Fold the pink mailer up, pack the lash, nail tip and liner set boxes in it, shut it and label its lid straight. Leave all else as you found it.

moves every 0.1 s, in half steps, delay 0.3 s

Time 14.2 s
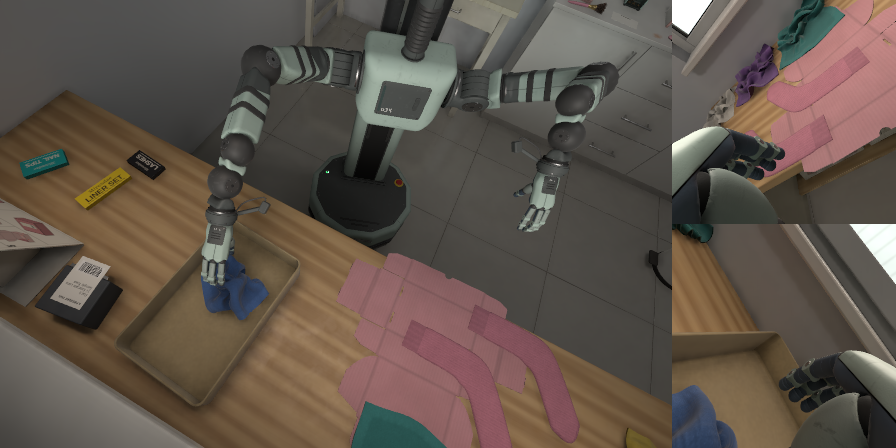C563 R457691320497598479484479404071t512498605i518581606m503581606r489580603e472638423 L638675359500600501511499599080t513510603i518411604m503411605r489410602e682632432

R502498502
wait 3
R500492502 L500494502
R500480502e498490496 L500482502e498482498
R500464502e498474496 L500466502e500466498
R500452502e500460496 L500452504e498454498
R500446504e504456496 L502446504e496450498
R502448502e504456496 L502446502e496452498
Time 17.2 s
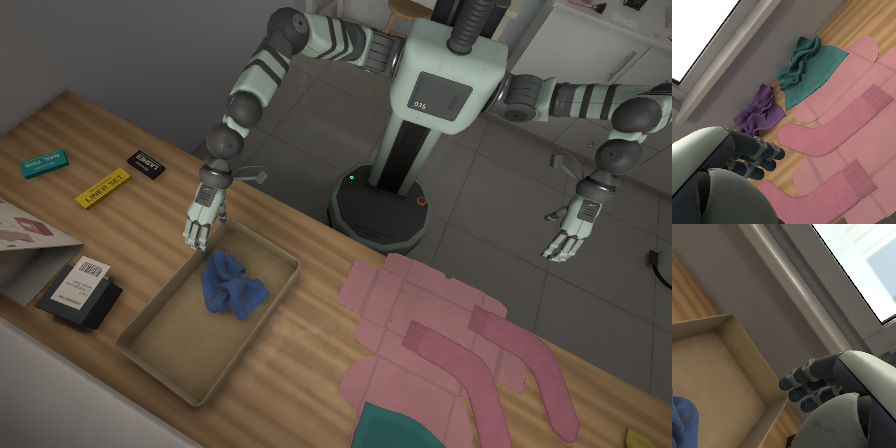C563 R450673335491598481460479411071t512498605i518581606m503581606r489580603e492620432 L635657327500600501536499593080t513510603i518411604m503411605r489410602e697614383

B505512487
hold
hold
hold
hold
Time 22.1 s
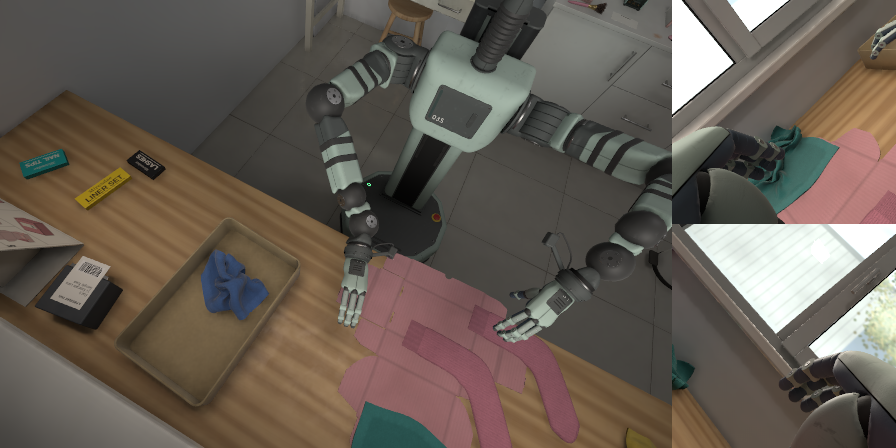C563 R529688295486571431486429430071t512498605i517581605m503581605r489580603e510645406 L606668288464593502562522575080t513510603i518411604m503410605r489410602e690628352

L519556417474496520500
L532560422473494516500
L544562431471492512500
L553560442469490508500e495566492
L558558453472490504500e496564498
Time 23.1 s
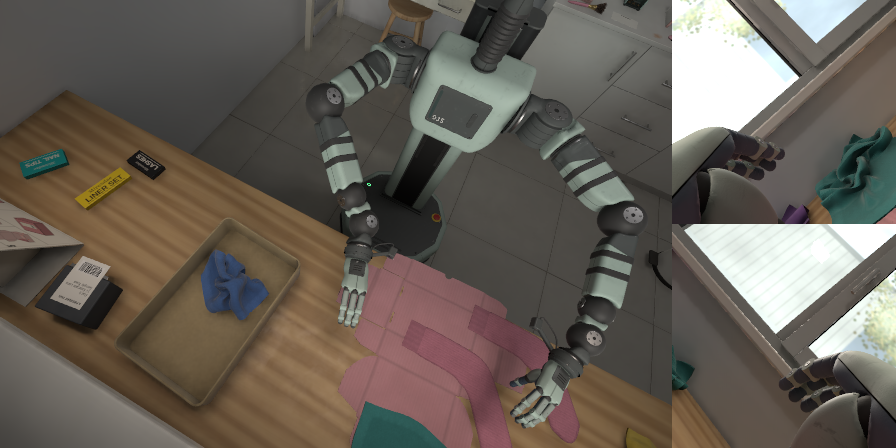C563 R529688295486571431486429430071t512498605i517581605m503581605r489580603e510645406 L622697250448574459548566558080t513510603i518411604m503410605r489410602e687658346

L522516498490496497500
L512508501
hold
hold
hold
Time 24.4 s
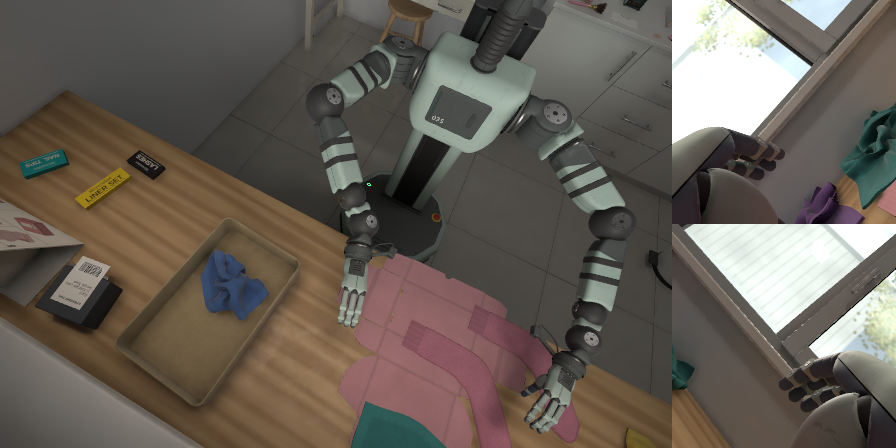C563 R529688295486571431486429430071t512498605i517581605m503581605r489580603e510645406 L631703248452571448548571552080t513510603i518411604m503410605r489410602e688663347

R500524506t500504500i500496500m500496500r500496500 L504512504t500496501i500504501m500505500r500505500
R499530508t500508500i500492500m500492500r500493500 L504516506498500500500t500492501i500508501m500508500r500508500
R501528508t500510500i500490500m500490500r500490500 L502514506t500490501i500510501m500511500r500510500
R501528508t500511500i500489500m500489500r500489500 L504514506t500489500i500511500m500511500r500511500
R501530508t500511500i500489500m500488500r500489500 L504514506t500489500i500511500m500511500r500511500
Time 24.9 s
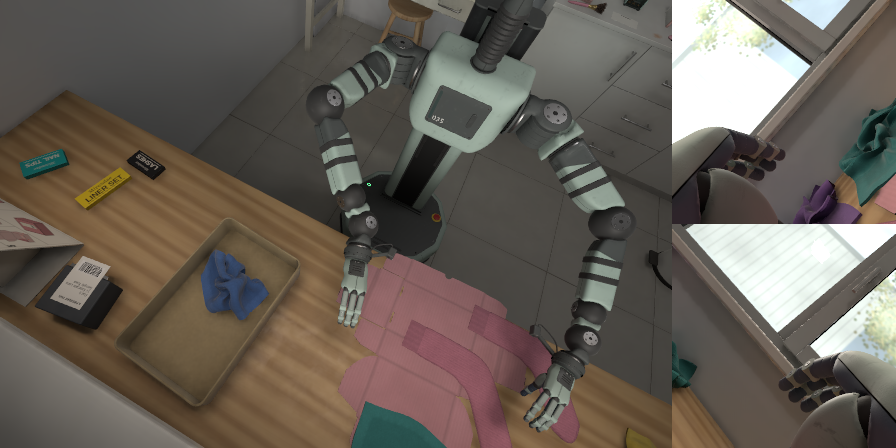C563 R529692295486571431486430430066t512500605i517578606m503579605r489579603e511647406 L632705248452571448548571552080t513508604i518414605m503413605r490413602e687665347

R499528508t500510500i500489500m500489500r500489500 L504516506t500489500i500511500m500511500r500512500
R499530508t500508500i500495500m500495500r500495500 L502516506t500488500i500511500m500512500r500511500
R501530508498500498500t500503500i500496500m500496500r500496500 L502514506t500488500i500511500m500512500r500512500
R501528508m500499500 L504516506t500495500i500502500m500501500r500505500
R501528508t501507498i500494499m500496499 L504516506t501481496i500510498m500505499r500505500
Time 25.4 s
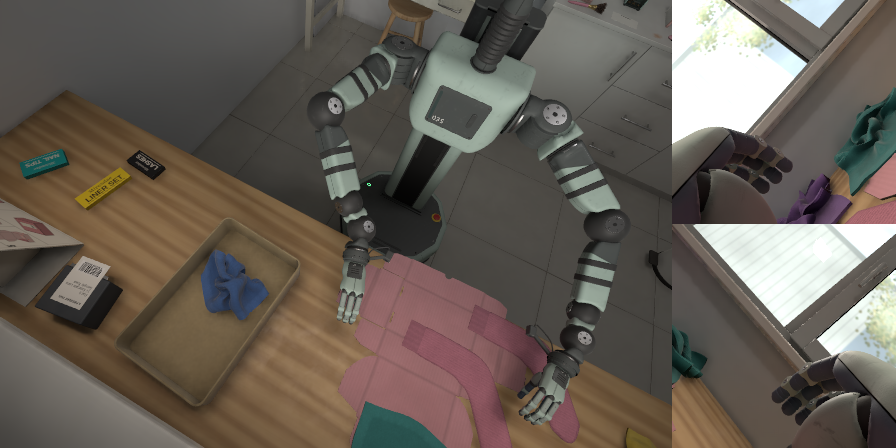C563 R530700296486571431486429430035t512515605i517562606m503562606r489563603e511651405 L633710249452571448548571552049t513492605i518430606m503430605r490430602e686668347

R501530508t500501500i500499500m500499500 L504514506t500501500i500502500m500502500r500501500
R501528508500498500500t500501500 L504514506t500499500i500503500m500505500r500503500
R499528508m500501500 L504514504t500493499i500505500m500503500
R499530508e506526498 L504516506t502475492i500514496m500507498r500501500
R501528508e506528498 L504516506t500498500i500501500m500501500
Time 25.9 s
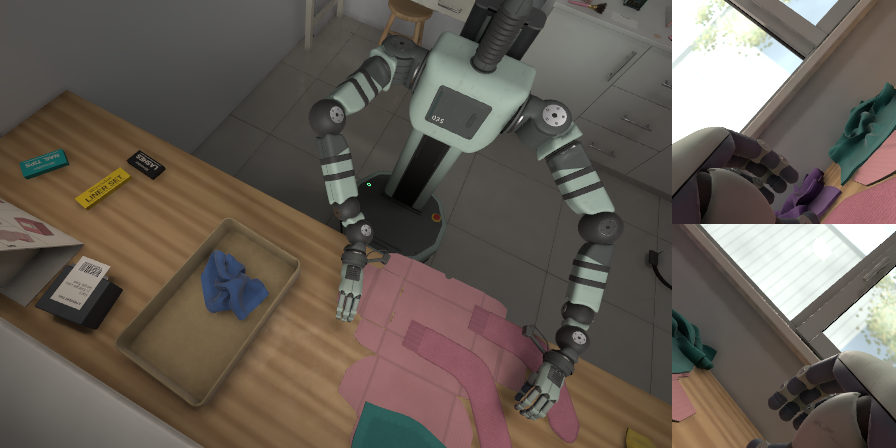C563 R530708298486571431486429431026t513520604i517558605m503559605r489560603e513655404 L634714250452571448548571552025t513478604i518441605m503439605r490439602e685671347

R501528508 L504514506t499509502i500495501m500499501
R501528508 L504514506m500497501
R501530508 L504516506
R499528508 L504514506m500499500
R500524506 L502516506i500499500
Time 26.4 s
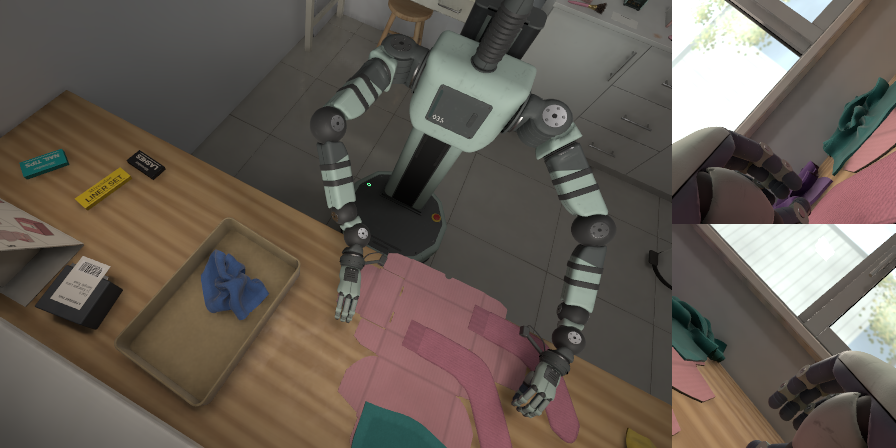C563 R530716299487571431486429431028t513519605i517559606m503560605r489560603e514661403 L635719250452571448548571552020t513475604i518443605m503442605r490440602e683674348

R502520504 L500514506
R502518504 L500514506
R500514504 L502514504
R500508504 L500508504
hold
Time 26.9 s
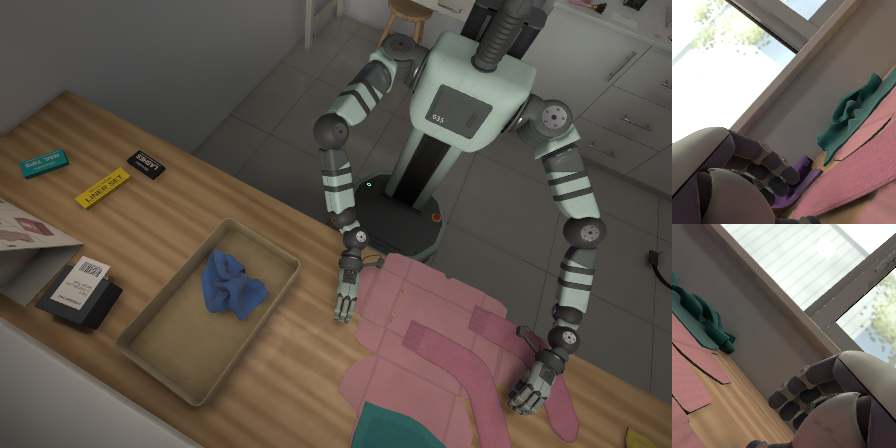C563 R531723300487571431486429431028t513519605i517559606m503560605r489560603e516666402 L636724251452571448548571552027t512480605i518440605m503440605r490440602e680678348

Lt501503500
R500500502 Lt501504501
Lt501505501
hold
Rt500499500 Lt501506501
R500502502
Lt501507501
hold
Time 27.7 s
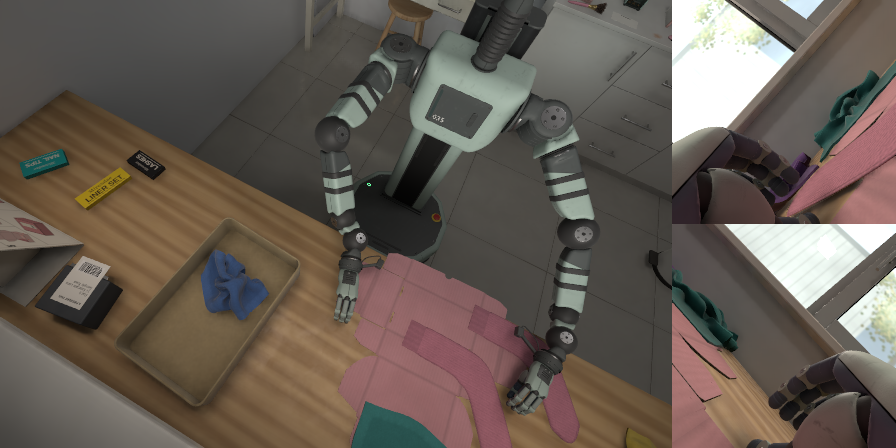C563 R531725300487571431486429431027t513520604i517559606m503560605r489560603e517666402 L636726251452570448548571552025t512478604i518440605m503440605r490440602e679680348

Rt500497501 Lt501508501
hold
R500502502 Lt501508501
R500506502 Lt501509501
R500508502t500496500
hold
R498506500t500494501 L498502504500500498500
Rt500493501 Lt501509500
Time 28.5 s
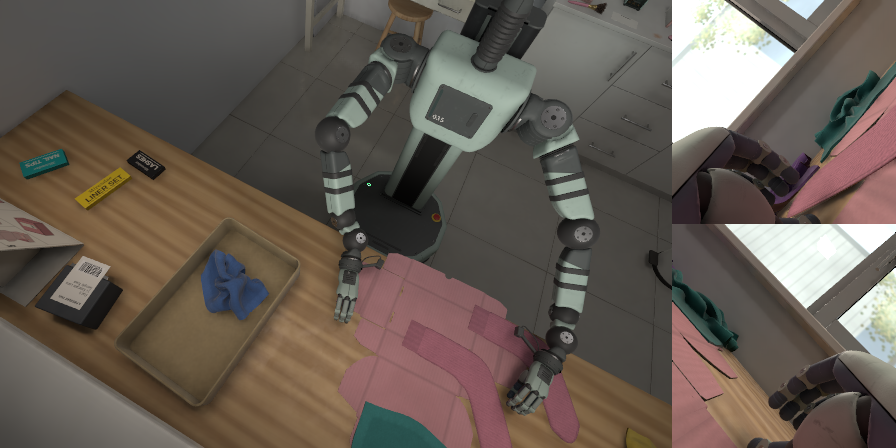C563 R531725300487571430486429431025t512522604i517559606m503560605r489560603e517667402 L636725251452570447547571552026t512480604i518440605m503440605r490440602e679680348

Rt500492501
R505504514t500491501 L501504512
R513504539500502500500 L504504526t501509501
R520504552t500489502 L503502536500498500500e547482514
R516504547500502500500 L497502540
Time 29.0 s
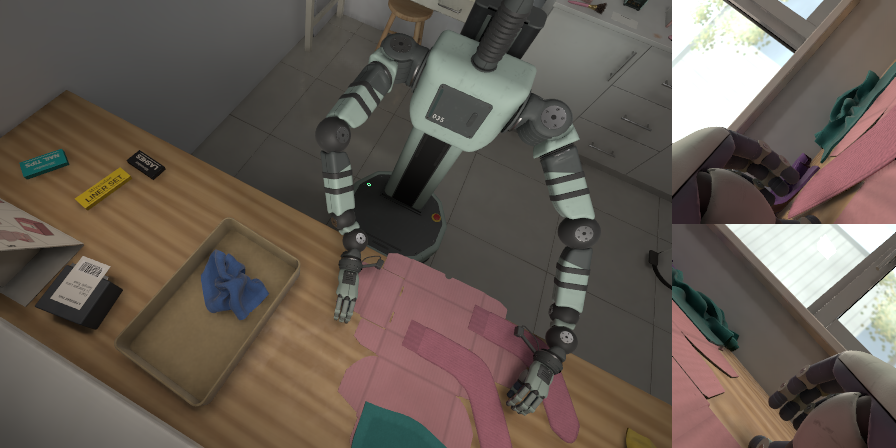C563 R531726301487571430486429431025t513522604i517559606m503560605r489560603e517667402 L636725251452570447548571552028t512481604i518440605m503440605r490440602e680679348

R513504535t500488502 L489504537
R510506527t500488501 L485504533
R510506523 L481506533
R510506523t501487501 L481506533t502508501
R507506519t501486501 L486506527
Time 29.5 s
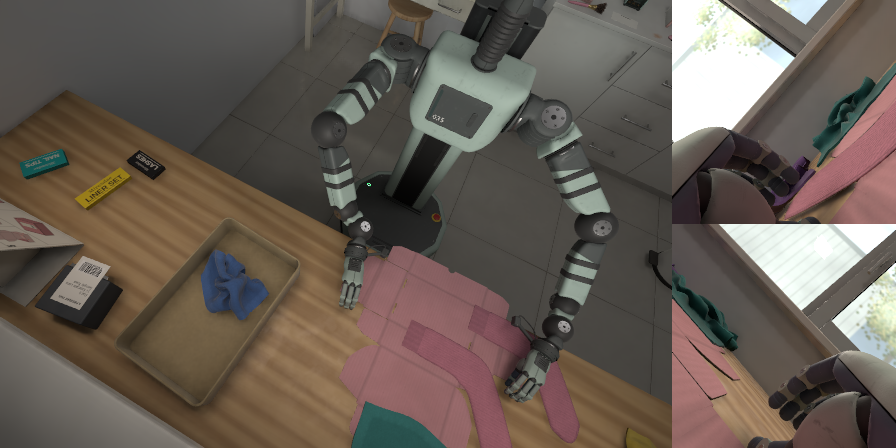C563 R535725310486570430485429431025t512522604i517559606m503560605r489560603e514664404 L635725259453570446547572552028t512481604i518440605m503440605r490440602e690674351

R503506510t501486501 Lt503508502
Rt501486501 Lt504508502
Rt501485501
hold
R499508512e496510506 L493506515
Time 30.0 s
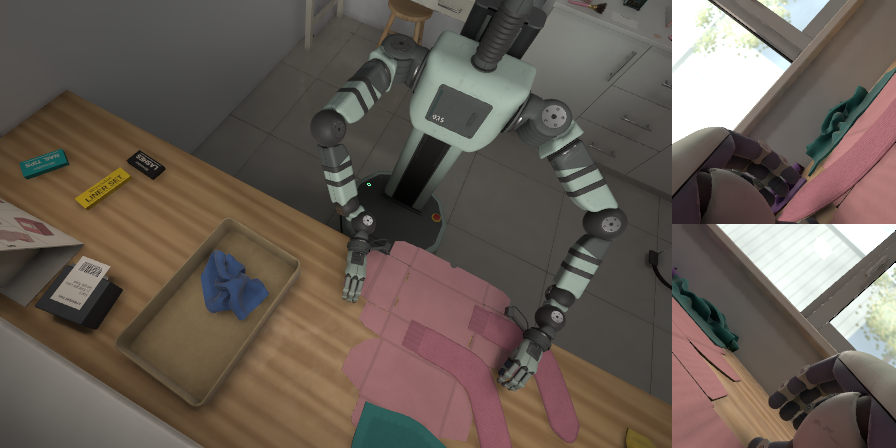C563 R537725314486570430485429431026t512521604i517559606m503560605r489560603e514663404 L632725264453570446547572552028t512481605i518440605m503440605r490440602e693672352

R498508528t502484501 L485506533t504509500
R489508541t501484500 L479506542
R479508540 L472506544
R471508538t498484500 L469506540
R465508535 L465506537
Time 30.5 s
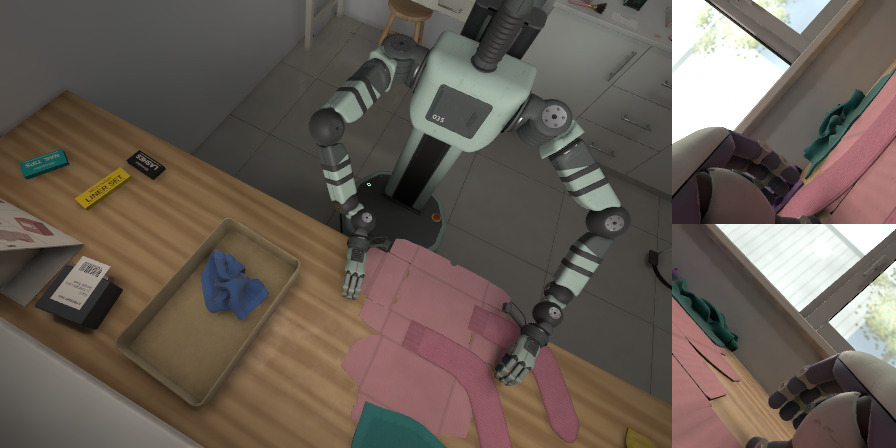C563 R536725318486570430485429431027t515520605i517559606m503560605r489560603e512662405 L630725269453570446547571552027t513481605i518440605m503440605r490440602e695671353

R461510533t496485501 L461506535
R457510533t494486501 L457506533
R455510530t493486501 L455508530
R454510528t492486501 L456508529
R454510526t491486500 L456508529
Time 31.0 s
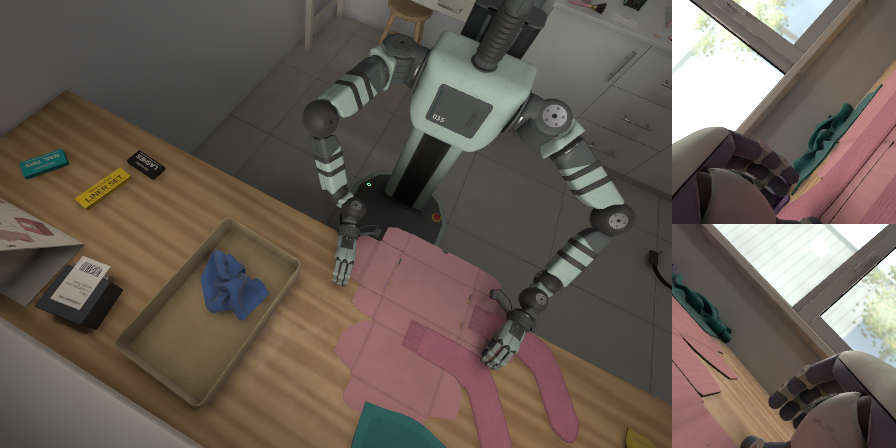C563 R528725326487570430485429431028t517519604i517559606m503560605r489560603e507660409 L622725277453570446547572552029t513482604i518440605m503440605r490440602e696670354

R452508526t491485500e478502526 L456508529t503508501e486514495
R454510528t491485500 L454508528e484516495
R454510528t491485500 L455508530502500498500e486510495
R454510528 L455508530t503508501e483512493
R454510528 L456508529
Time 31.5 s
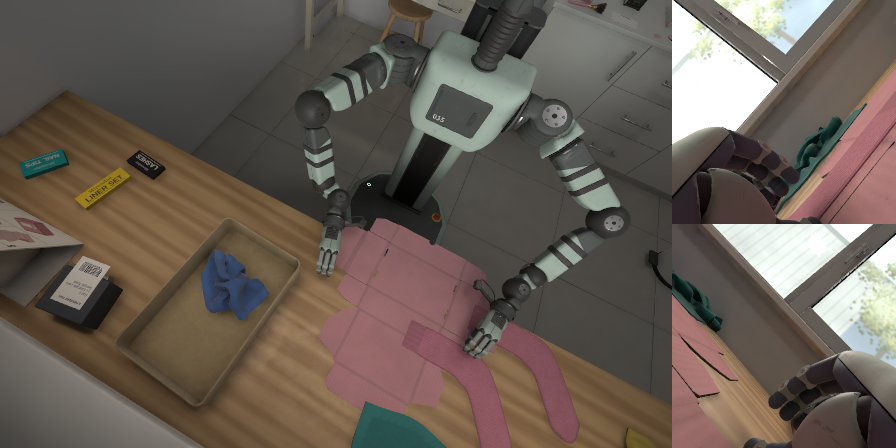C563 R517725333487570430485429431028t514519604i517559606m503560605r489560603e502658415 L611725284453570446547572551028t513481604i518440605m503440605r490440602e693672352

R455510530t493485500 L456508529
R455510530 L455508530
R456510529 L455508530
R456508529t495485500 L460508529
R458508527 L462508527
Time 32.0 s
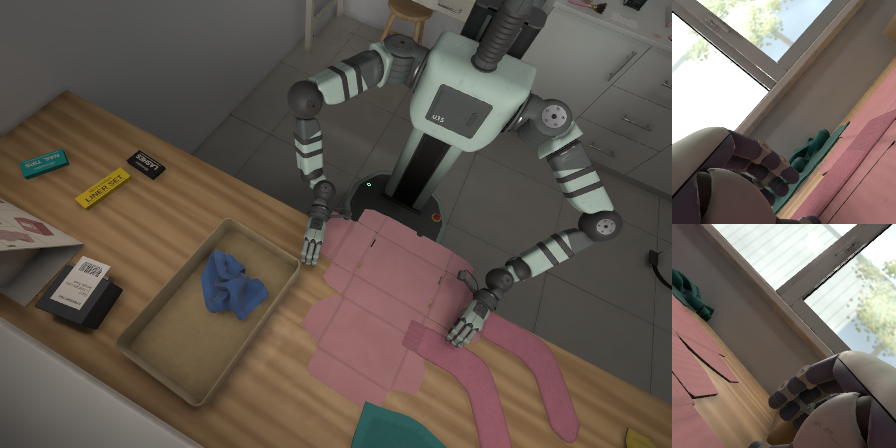C563 R507725339486570430485429431028t511519604i517559606m503560605r489560603e497657421 L600725290453570446547571552028t513481604i518440605m503440605r490440602e689674350

R464508523 L466508525502500500500
R468510521 L468508523
R470510522t496485501 L472508522
R476500518 L481500516
R487486513t497485501 L493484507
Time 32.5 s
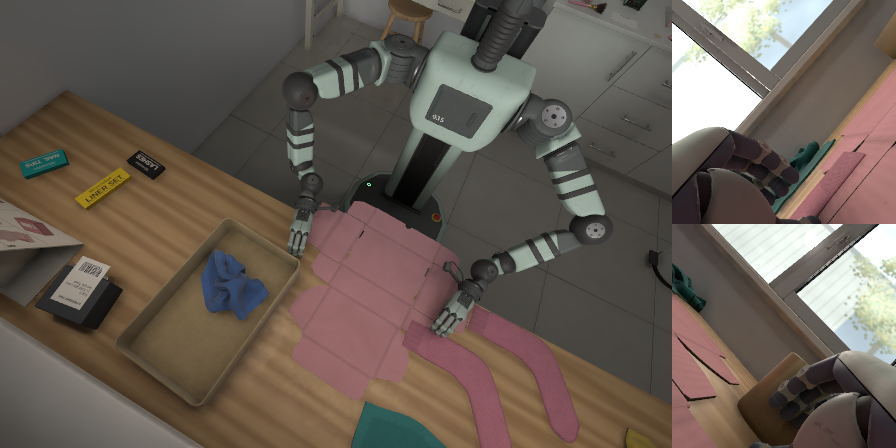C563 R498725345486570430485429431028t511519604i517559606m503560605r489560603e494656426 L591725296453570447547571552028t513481604i518440605m503440605r490440602e684676349

R499468512t497482499i500505500m500504500r500504500 L505466508t502512500i500496500m500496500r500496500e518486503
R508452521t499482498i500508500m500508500r500507500 L512448519t500511499i500493500m500493500r500493500e531478509
R512444527t502492499i500511500m500511500r500510500 L516446529t498506499i500490500m500490500r500490500
R514454529t504500500i500511500m500511500r500511500 L516454529t498504500i500489500m500489500r500489500
R510472523t504502500i500511500m500511500r500512499 L512472521t498505500i500489500m500488500r500488500
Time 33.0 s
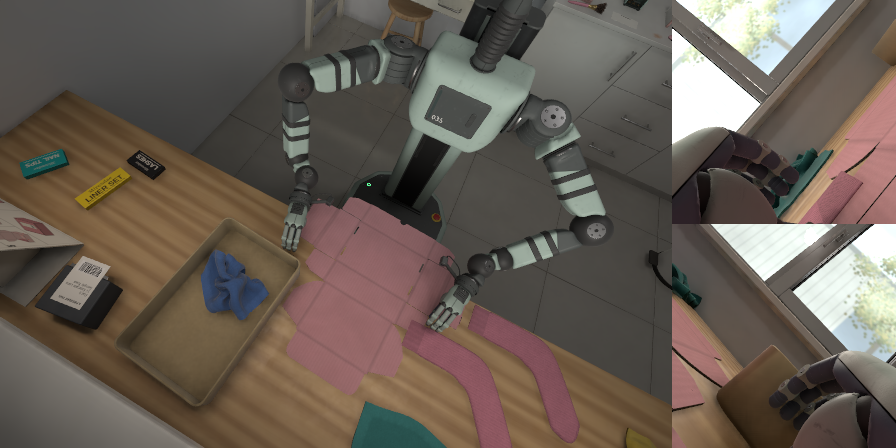C563 R495719349486571431485430431049t508502605i517563606m503563605r489563603e492649431 L590719299453571447547571553042t515492605i518437605m503437605r490437602e687674349

R505488510t503498500i500511500m500511500r500512499 L505488510t499508500i500488500m500488500r500488500
R502496502t501493500i500512500m500512500r500512500 Lt499510500i500488500m500488500r500489500
Rt500490499i500511499m500512500 Lt500511499i500490500m500489500r500490500
Rt500492499i500509498m500510500r500509500 Lt500509499i500492499m500490500r500492500
L502498502i500495499r500494500
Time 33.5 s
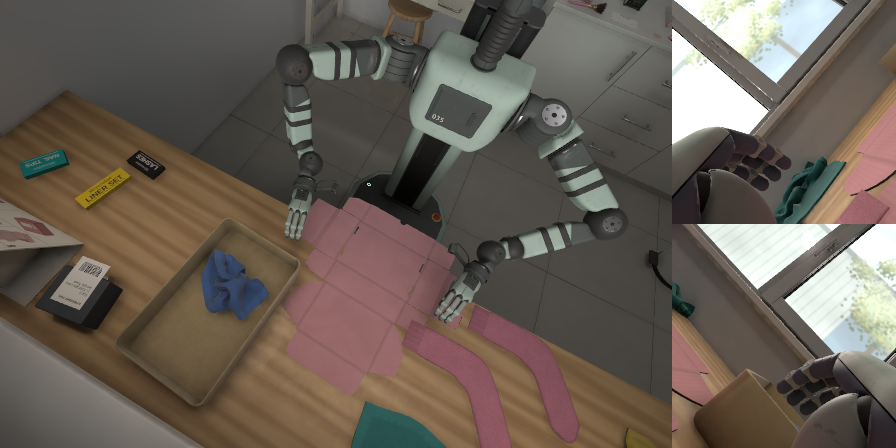C563 R497713353486571431485429431070t513498604i518581606m503580605r489581602e491644435 L592712304453571447547571552069t513502605i518419606m503420606r489419603e691671350

hold
L504500500
R502498502
hold
hold
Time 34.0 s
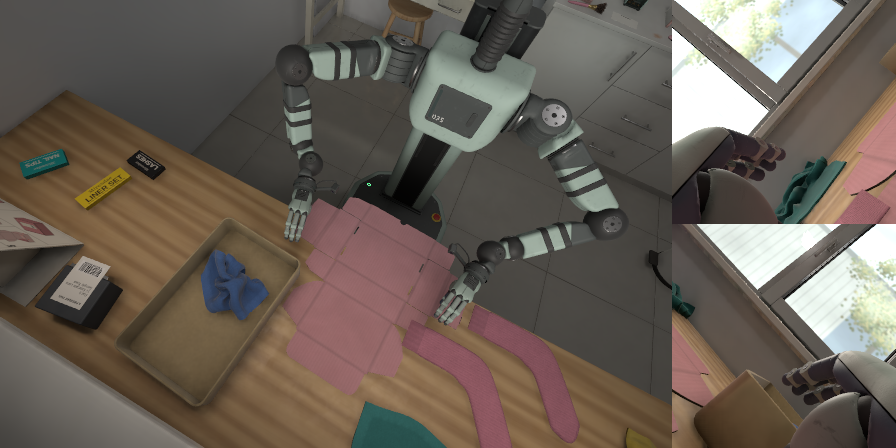C563 R498713353486571431485429431081t513490603i517587605m503590605r489590602e491644435 L593712304453571447547571552080t513510603i518412605m503410606r489410602e691671351

hold
R515498513502488500500 L493500513507508491500
R530498527506474500500 L486500525512518479500
R535496535506468502500 L483496533514520475500
R533496535506468502500e496480520 L483498533516520475500
R533496533506470500500 L483500533516520475500
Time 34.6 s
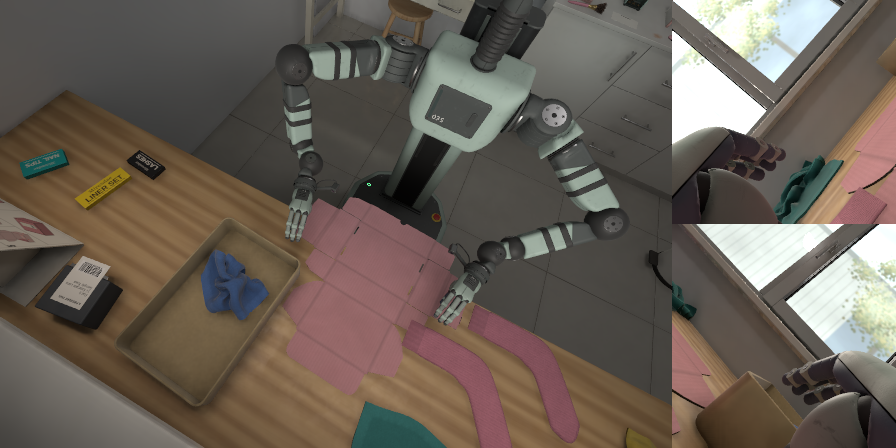C563 R500712355490572431489430429081t513490603i517587605m503590605r489590602e491642436 L592713305454574451553567553080t513510603i518412605m503410606r489410603e692667350

R534496531506470500500 L481500533516520475500
R536496531508468501500 L481500533516520475500
R536496531508468501500 L483500531516520475500
R536496531506468500500 L483500531516520475500
R537498533506466500500 L481500533514520475500
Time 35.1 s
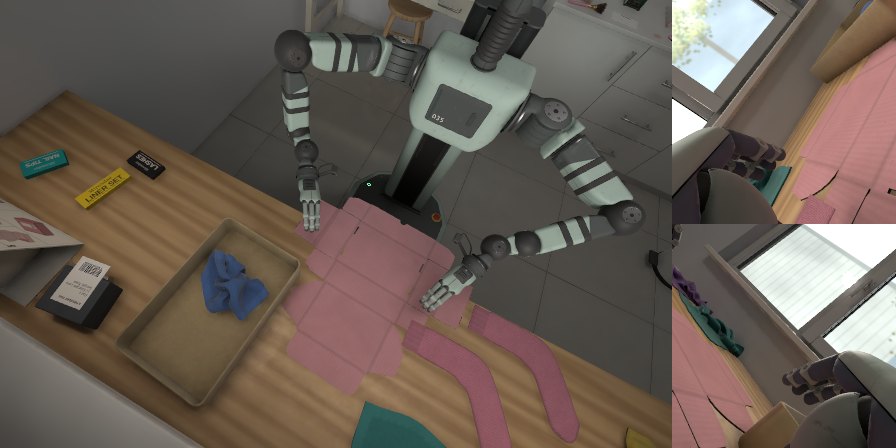C563 R510712363509575435512434425081t513490603i517587605m503590605r489590602e490636440 L587713314466589470575545548080t513510603i518412605m503410606r489410603e690658348

R539502537504466500500 L481500535516520473500e452476476
R541508539502466500500 L479502536516522471500
R541516539500470498500 L475506540516522473500
R539522537498474496500 L473508540516520475500
R539532539493478493500 L471514540512514481500
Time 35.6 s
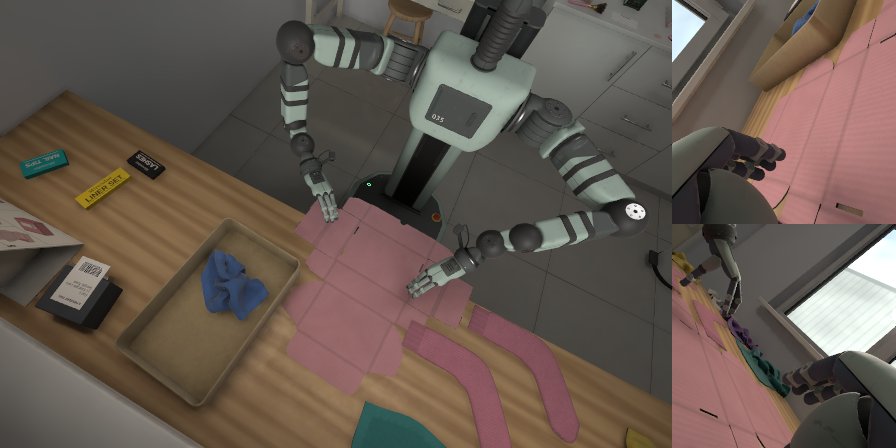C563 R520712373527579445535439429081t513490603i517587605m503590605r489590602e492633439 L583714323485598489591518537080t513510603i518412605m503410606r489410603e679651342

R539540541489480491500e485566507 L467520539507510487500
R539542533489484491500e485572517 L461528541
R538540521491488493500e491568507 L456536543502502498500
R538534505492492495500 L469538532
R537524489494496496500 L485534515
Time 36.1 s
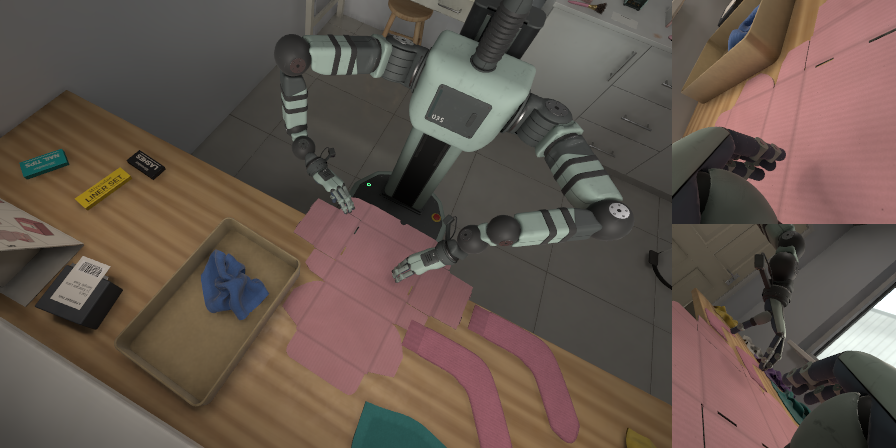C563 R531720383542574448546433442081t513490603i517587605m503590605r489590602e489646440 L575718334502600500597498525080t513510603i518412605m503410606r489410603e662648339

R531504484 L496530504
R523484490 L502526502
R519462491 L504516502
R517448491
R519444488 Lm500501500
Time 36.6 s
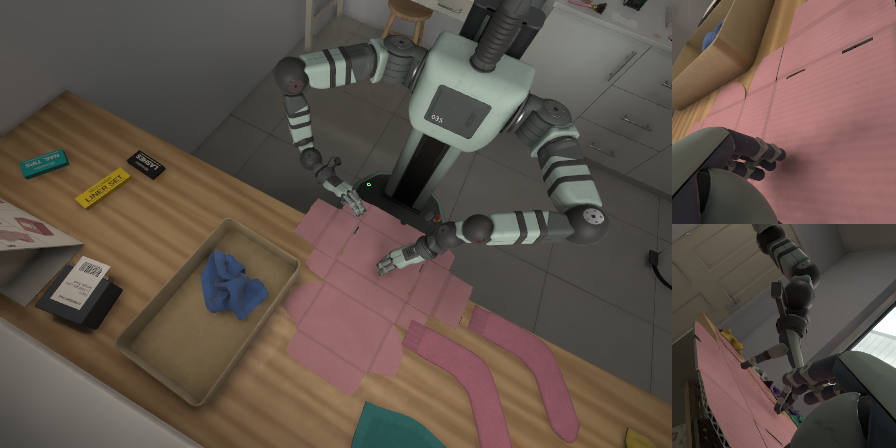C563 R540726382548570447546428448081t512489603i517587605m503590605r489590602e490653437 L569727339502600501597498524080t513510603i518412605m503410605r489410603e657653338

R525448484504500502500 Lm501502501
R534456481506500504500t501503501
R540464475507500507500
R546476472509500509500 Lm500502501
R551486470511500509500
